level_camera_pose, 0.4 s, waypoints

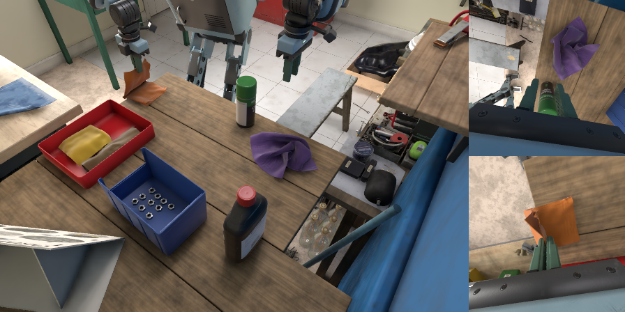R -357 647 996, -4 100 3, 80 5 -60, 3. L 154 516 761, 0 100 0, -60 -1 -80, 31. Base. Camera 750, -1 75 66, 100 1 0
R411662499496600503580505440003 L539629440500600500440499420031 B500500500

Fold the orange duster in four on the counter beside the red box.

R414667496486598510578518441000 L538629440
